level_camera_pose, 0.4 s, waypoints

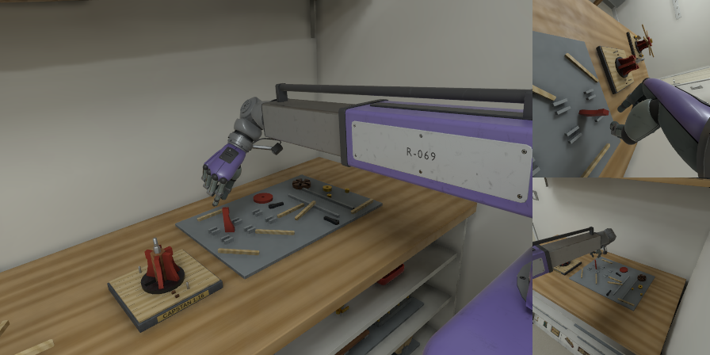R -146 396 869, -34 92 17, -46 0 -89, 7, tips 15 29 122, 15 66 123, 6 37 87, -9 31 78, -18 32 70. Base. Camera 498, -3 37 93, 100 7 0
R464599467466592517454500411007t500500500i500500500m500500500r500500500l500500500 B500500500

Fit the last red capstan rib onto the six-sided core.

R468599466458591505488500401008i500501500m500499499r500500499l500501500
